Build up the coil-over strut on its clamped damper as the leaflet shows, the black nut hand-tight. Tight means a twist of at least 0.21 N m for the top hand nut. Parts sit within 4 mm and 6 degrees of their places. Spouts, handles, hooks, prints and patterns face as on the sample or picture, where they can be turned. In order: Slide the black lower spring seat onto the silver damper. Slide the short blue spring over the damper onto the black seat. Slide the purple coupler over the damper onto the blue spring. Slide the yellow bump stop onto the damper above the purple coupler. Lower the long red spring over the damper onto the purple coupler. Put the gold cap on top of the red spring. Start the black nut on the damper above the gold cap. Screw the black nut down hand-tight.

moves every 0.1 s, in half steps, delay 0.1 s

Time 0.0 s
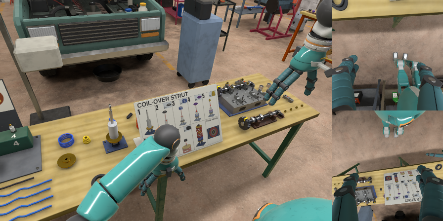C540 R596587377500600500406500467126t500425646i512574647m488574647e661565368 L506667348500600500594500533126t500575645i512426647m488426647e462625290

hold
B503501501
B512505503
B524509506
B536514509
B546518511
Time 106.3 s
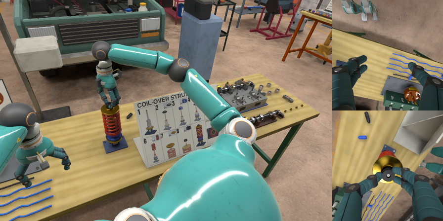C540 R446645430501600497580498440020t500481645i512518646m488519646e518603433 L416648343498600500424499435092t500555646i512447647m488446647e415606269

R502500500500584498500
R502500500500594498500e510490501
R502500500500598500500
R502500500500598500500
R502500498500598498500e510488499
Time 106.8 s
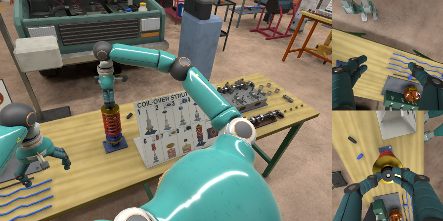C540 R446645430499600498518498402020t500481645i512518646m488519646e520601434 L416648343498600500424499435092t500555646i512447647m488446647e415606269

R500500498500598498500
R500500498500596500500
R500500498500580500500e503486496
R500500498500560500500
R500500498500534500500
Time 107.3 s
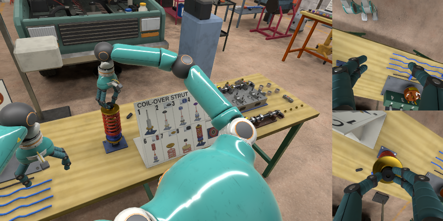C540 R447645430497600500437498423020t500481645i512518646m488518646e522598433 L416648343498600500424499435092t500555646i512447647m488446647e415606269

hold
hold
R500500498498514500500
R501500494500534500500
R501500494500564500500
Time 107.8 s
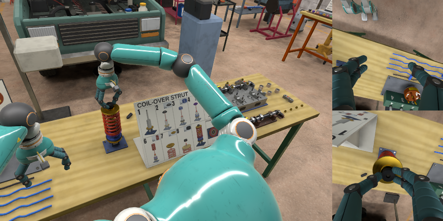C540 R447645430497600500423498436020t500480645i512517646m488518646e522597433 L416648343498600500424499435092t500555646i512447647m488446647e415606269

R499500494500590500500e501486492
R499500492500604500500
R497500492500606498500e496482482
R497500494498606498500e494482483
R495500493500606500500
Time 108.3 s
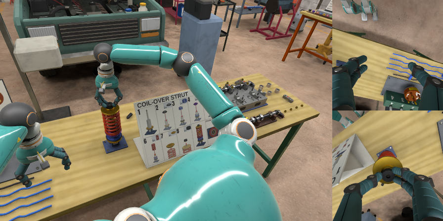C540 R447645429498600502401498511020t500480645i512517646m488518646e522594430 L416648343498600500424499435092t500555646i512447647m488446647e415606269

R495500495500606500500
R495500495500606500500e492488483
R493500495500608500500
R494500497500608500500
R494500497500606500500e489490481
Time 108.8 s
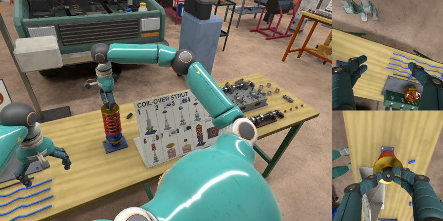C540 R446645429501600503464497593020t500481645i512517646m488519646e520590426 L416648343498600500424499435092t500555646i512447647m488446647e415606269

R494500497500606500500
R494500499500606500500
R494500501498606500500e492490483
R496500501500606500500
R496500501500604500500
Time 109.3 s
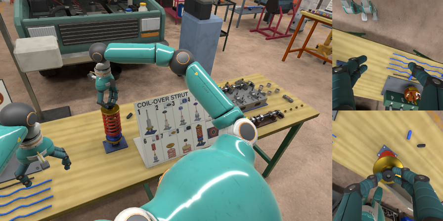C540 R446645429503600501550498587020t500481645i512518646m488519646e518588423 L416648343498600500424499435092t500555646i512447647m488446647e415606269

R496500501500588500500
R496500501500566500500
R496500501500536500500
hold
Rt500510497i500490497m500488496
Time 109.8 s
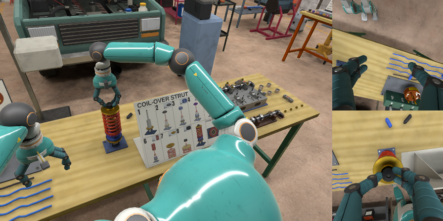C540 R446645430503600499594497534020t500481645i512518646m488519646e518587421 L416648343498600500424499435092t500555646i512447647m488446647e415606269

hold
Rt500507498i500493498m500491497
Rt500503499i500497499m500497499
R498500498500494500500t500499500i500501500m500501500
R498500498500482500500t500498500i500502500m500502500e497498496
R498500498500464500500t500496500i500503500m500503500
R498500498500434502500
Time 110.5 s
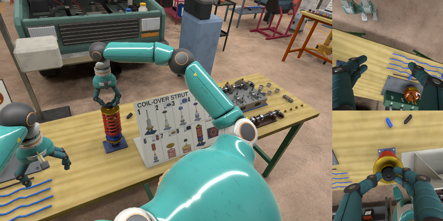C540 R446645430503600499592497540024t500480645i512520646m488521647e518587421 L416648343498600500424499435092t500555646i512447647m488446647e415606269

R500502498500406502500m500502500e506506511
R502500500500394500500
R502500498500392500500e503506510
R502502498500390500500t500499500i500501500
R502500500500390502500
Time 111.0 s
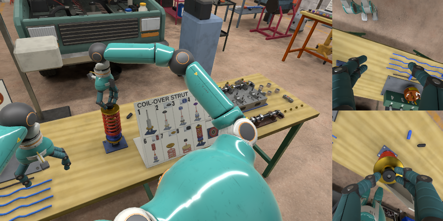C540 R445645429502600502523498597030t500477645i512523646m488524647e519589424 L416648343498600500424499435092t500555646i512447647m488446647e415606269

R504500499500392502500t500498500e510506517
R504500499500392500500i500501500
R504498499500392500500
R502500500500390500500e510510515
R502500502500390500500
